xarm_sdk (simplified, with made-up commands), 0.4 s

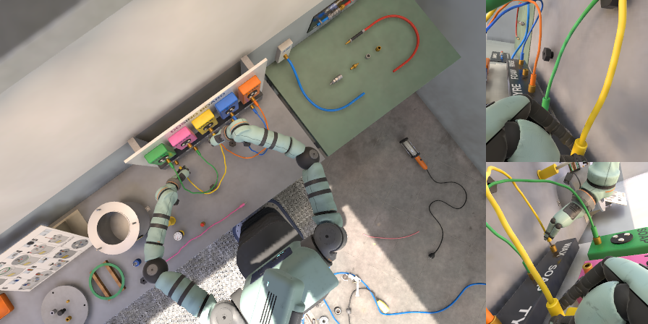R 646 -116 192, 42 -4 -91, 8 100 0, 2, tips 11 30 104, 13 49 106, 6 38 52. L 640 109 61, 53 4 -85, 1 100 5, 3, tips 12 -28 104, 13 -48 105, 6 -38 53. Base. Camera 420 -119 1323, 6 -3 -100, -59 -80 -1
right.set_servo_cartesian([646.0, -115.9, 192.3, -179.9, 25.2, 175.3])
right.set_gripper_position(16)
right.move_thumb(11.0, 29.6, 104.1)
right.move_index(13.1, 49.5, 105.9)
right.move_middle(5.7, 38.0, 52.1)
left.set_servo_cartesian([639.7, 108.9, 60.7, 176.5, 32.1, 177.8])
left.set_gripper_position(28)
left.move_thumb(11.8, -27.7, 104.3)
left.move_index(13.4, -47.7, 105.5)
left.move_middle(5.8, -38.2, 52.8)
base.move(0.0, 0.0, 0.0)

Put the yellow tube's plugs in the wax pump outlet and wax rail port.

right.set_servo_cartesian([646.2, -115.8, 192.2, -179.9, 25.1, 175.3])
right.set_gripper_position(0)
right.move_thumb(12.6, 41.1, 100.2)
right.move_index(15.1, 36.7, 101.6)
right.move_middle(5.7, 37.6, 52.6)
left.set_servo_cartesian([644.8, 109.7, 60.5, 176.5, 32.1, 177.8])
left.set_gripper_position(0)
left.move_thumb(13.6, -39.1, 101.2)
left.move_index(15.5, -35.9, 101.1)
base.move(0.1, 0.0, 0.0)
